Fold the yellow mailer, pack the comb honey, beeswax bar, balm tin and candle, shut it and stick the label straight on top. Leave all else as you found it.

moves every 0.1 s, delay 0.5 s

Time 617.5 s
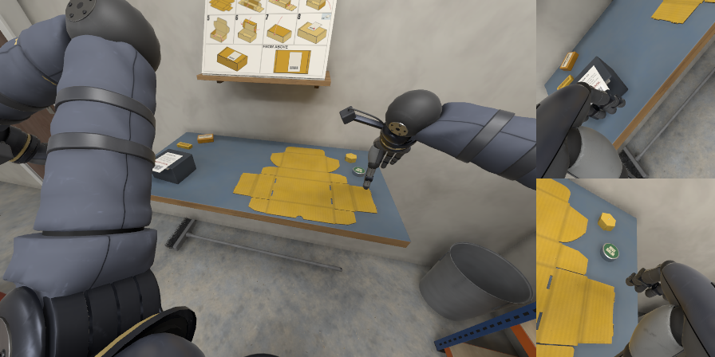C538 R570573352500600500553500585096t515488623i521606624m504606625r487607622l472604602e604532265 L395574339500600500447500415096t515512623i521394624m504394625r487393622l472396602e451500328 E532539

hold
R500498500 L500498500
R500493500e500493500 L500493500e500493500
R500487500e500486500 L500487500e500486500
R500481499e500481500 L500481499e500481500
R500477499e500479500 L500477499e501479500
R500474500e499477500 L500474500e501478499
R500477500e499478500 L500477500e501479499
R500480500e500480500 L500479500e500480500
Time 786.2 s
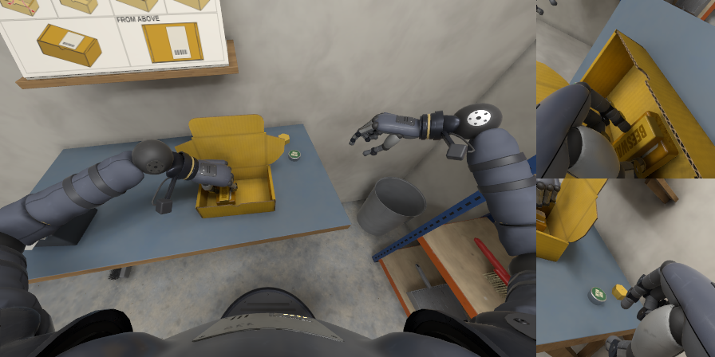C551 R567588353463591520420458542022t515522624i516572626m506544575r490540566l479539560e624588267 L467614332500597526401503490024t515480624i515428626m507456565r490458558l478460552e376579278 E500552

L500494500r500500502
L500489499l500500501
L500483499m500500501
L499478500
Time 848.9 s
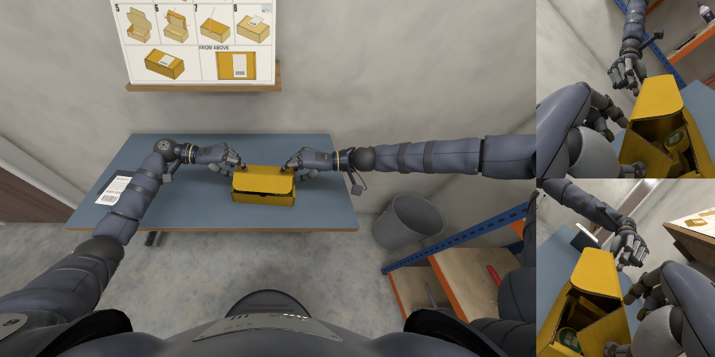C551 R518614348446583515417445508031t515515624i515579625m506543574r490540566l478539560e613543299 L475614351563578500422563500027t514482624i515424626m506456574r490460566l478461560e403607282 E500552

R502491502497505499500t500499500
R499492501496507499500i500501500
R498492501496507499500 Li500500499
R498493500496508498500
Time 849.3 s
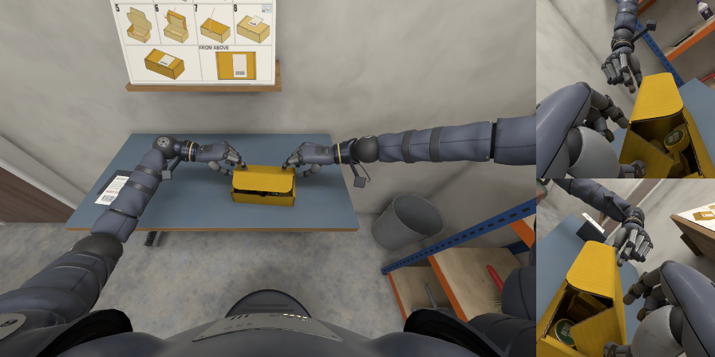C551 R522610350452586515414450508031t515515624i515579625m506543574r490540566l478539560e612537298 L475614352562578500422562500027t515482624i515424626m506456574r490460566l478461560e402607282 E500552

R496493499495509498500
R495493499495509499500
R495493500496509498500l501500500
R495494500496509498500 Li500500501
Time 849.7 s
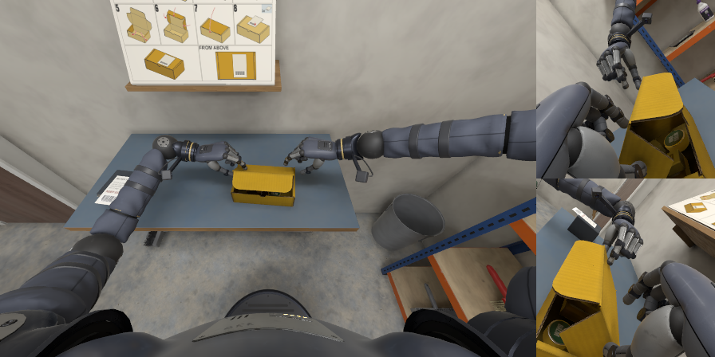C551 R521606350455588514414453520032t515514624i515579625m506543574r490540566l478539560e613533297 L475614352562578500422562500027t515482624i515424625m506456574r490460566l478461560e402607282 E500552

R495495499495509499500
R495495499495509499500
R495494500495509498500 Li501501500
R495495500496509498500
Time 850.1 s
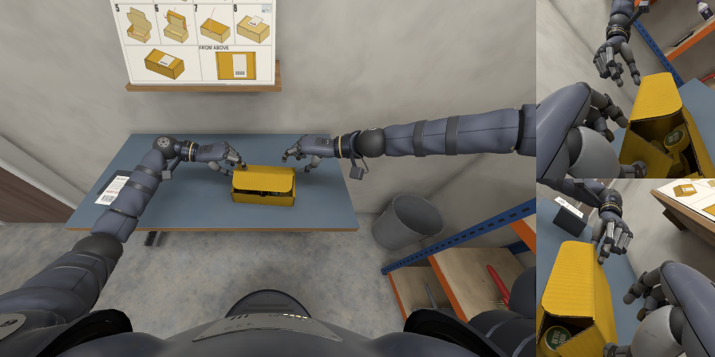C551 R520604350460590514417457535032t515514624i515579625m506543574r490540566l479539560e613529296 L475614352562578500422562500027t515482624i515424625m506456574r490460566l478461560e402607282 E500552

R494496499496509498500
R494496499495509498500
R494495499495508499500
R493496498496508499500 L500498501500500506500i500501500
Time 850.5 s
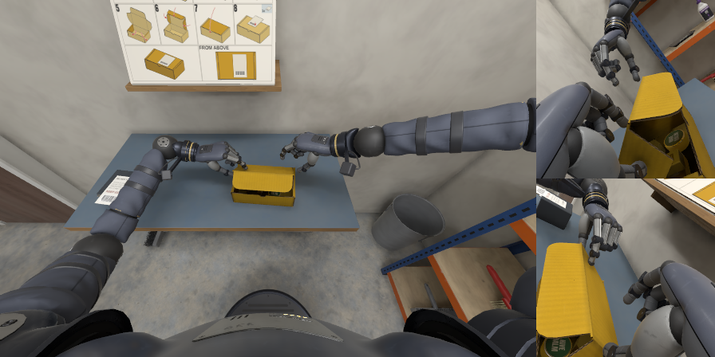C551 R518602350463592513421461548032t515514624i515579625m506543574r490540566l479539560e612526296 L475614352562578500422562500028t515482624i515423626m506456574r490460566l478461560e402607282 E500552

R493497498496509498500 L501494502501500513500
R493498498495509498500 L501491503502500517500
R492498498495509498500 L500490503501500518500
R491498498496509498500 L494487506501500513500
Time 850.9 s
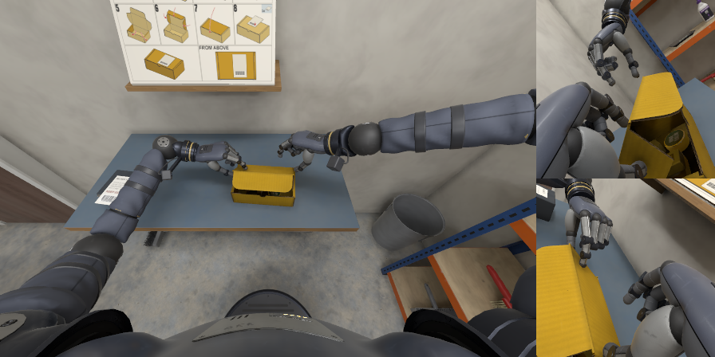C551 R515600350467594510428468562032t515514624i515579625m506543574r490540566l479539560e610524296 L475614352561579500421561500028t515482624i515423625m506456574r490460566l478461560e402607282 E500552

R492500497496509499500 L488483511
R491500496495509499500 L483479515i499502500
R490500497495509498500 L480475518i499501500
R489500497495509498500 L477487507
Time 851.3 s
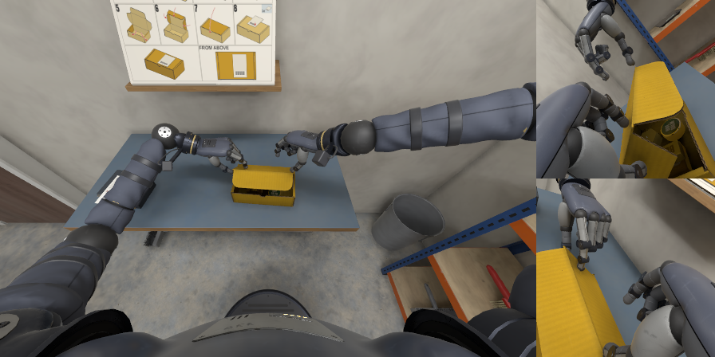C551 R512599349471595508436474572032t515514624i515579625m506543574r490540566l479539560e607523298 L474611353542591501409542501027t515482624i515424625m506456574r490460566l478461560e400600288 E500552

R488501495495509498500 L476508489500502500500i500499500
R488502494496509498500 L476526489500503499500
R488501494496508499500 L478536504499504499500
R487503495495508499500e482494509 L490536522499504500500
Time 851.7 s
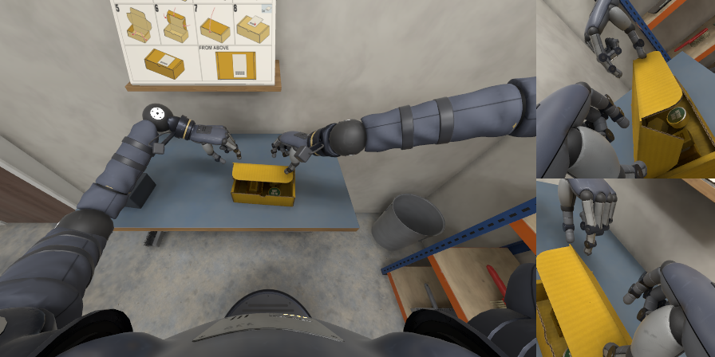C551 R508599347474596505446481582032t515514624i515579625m506543574r490540566l479539560e603523302 L467602359538592502408538501027t515482624i515425626m506456574r490460566l478461560e399593294 E500552

R486504496495509498500 L508531537499504500500
R487505497496508498500 L523524540500504500500
R489506496497507499500 L534518537500503500500
R492507496498505500500i500499500 L542512530500503500500
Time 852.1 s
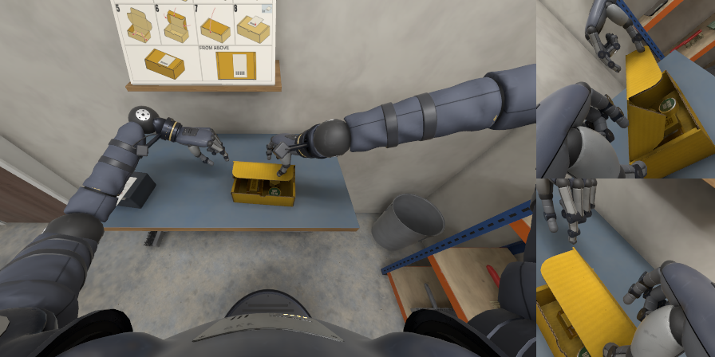C551 R503600345477597501459489591032t515514624i515579625m506543574r490540566l479539560e597522306 L456613359539592499408539505027t515482624i515424626m506456574r490460566l478461560e397595290 E500552

R495509497499502500500 L548508522501503500500
R498510499499501499500 L552505514501502501500
R499509500i501498500 L553502506500502500500
R499508499 L543510496500502500500
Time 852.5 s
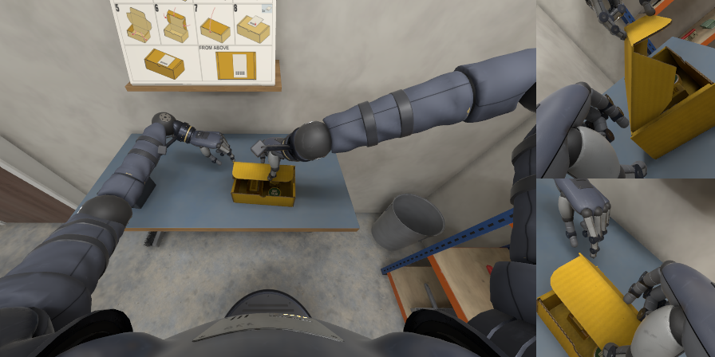C551 R498602343479598498469495595033t515514624i515580625m506543574r490540566l479539560e588521309 L465622373540591496409540509027t515482624i515424626m506456574r490460566l478461560e414591304 E500552

R499508499 L529523488
L515521489
R499502500 L505509496
L500501500
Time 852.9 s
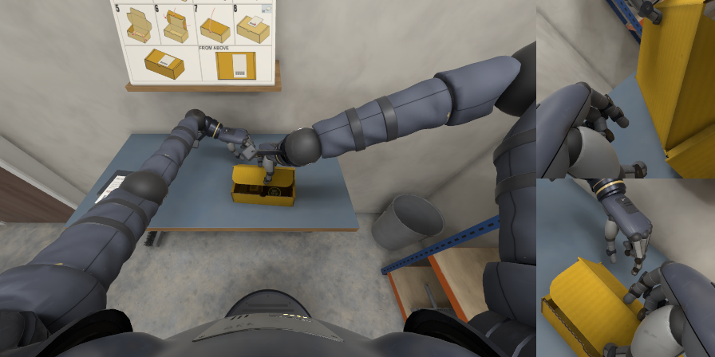C551 R496606342479598497471496596033t515514624i515579625m506543574r490540566l479539560e585524312 L489625379540591494410541514027t515482624i515424626m506456574r490460566l478461560e433585313 E500552

Le498498502
Ri500500501
hold
R500501500i499500500
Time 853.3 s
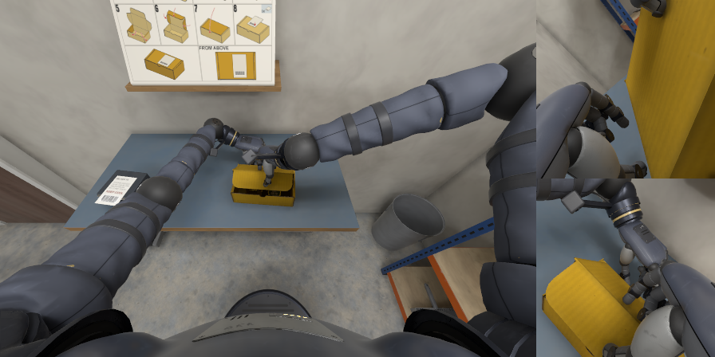C551 R496608342480598497471496596033t515514624i515579625m506543574r490540566l479539560e585525313 L495632376540591494410540514027t515482624i515424626m506456574r490460566l478461560e436590311 E500552

R501504502501500501500 L500500496
R501508504503501501500 L500499491500501499500
R501510505504501501500e500510503 L499500491
R501510505504501501500t499502500e500511503 L499500493500500500500
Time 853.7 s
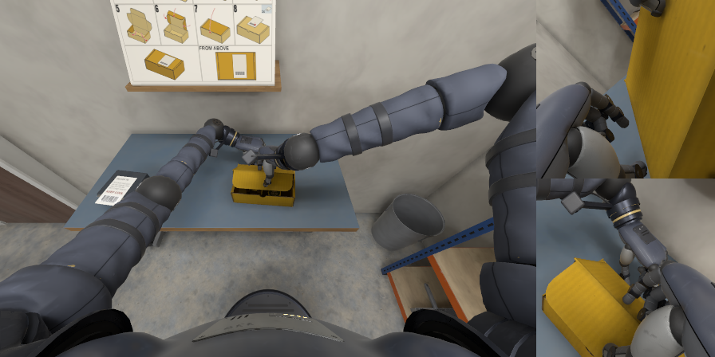C551 R496608342479598498471496596033t515514624i515579626m506543574r490540566l479539560e585525313 L495632376540591494410540514027t515482624i515424626m506456574r490460566l478461560e436589311 E500552

R501510505504501502500e500514503 L500500496
R501510506505501502500
R501511506504501501500t499504500i501499500
R501510507504501501500
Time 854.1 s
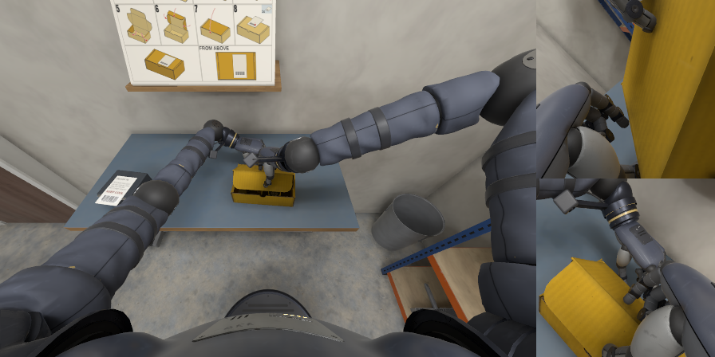C551 R496611344478598502472492596034t516512624i514580625m506543574r490540566l479539560e586529314 L495632373541591494410541515027t515482624i515424626m506456574r490460566l478461560e433592309 E500552

R500510504506502502500t499503500
R500512500509502503500t499506500i500496500r500500499l500500499 Li501500500
R500512496512502503500t500509499i500493499m500500497r500500497l500500498
R499511494512503503500l500500497e497526503
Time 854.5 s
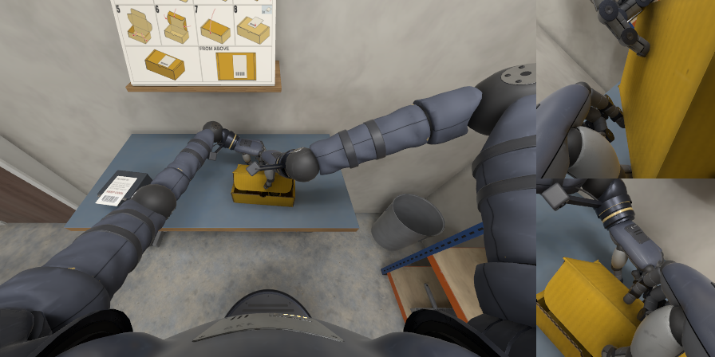C551 R496615346476597508474486595035t516512624i515579625m506543574r490540566l479539560e586534315 L495632372540591494410541515027t515482624i515424625m506456574r490460566l478461560e432594308 E500552

R499508493506502502500m500500497r500500497
R499506493499500500500t501507500i500494500m500500497r500500497l500500498
R499505495496499499500t501504500i500495500m500500497r500500497l500500498
Rt501502500i501495500m500500497l500501498
